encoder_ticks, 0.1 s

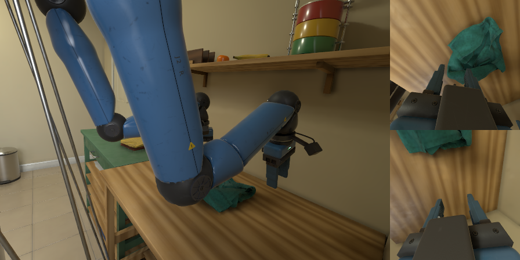R joints 4 12 108 1 -106 -93, 538 -240 167, 24 0 -97, 97 0 24, 56. L joints -20 14 101 3 -109 68, 498 51 138, 8 -8 -99, 72 -69 11, 48. Torso joints 739. Base. Camera 6 -446 397, 65 73 -21, 75 -65 8
2089,2182,3280,2061,842,987,56,1818,2207,3196,2078,807,2817,48,739,0,0,2048

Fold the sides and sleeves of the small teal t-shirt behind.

2101,2182,3280,2061,841,977,56,1789,2217,3170,2076,810,2770,48,739,0,0,2048
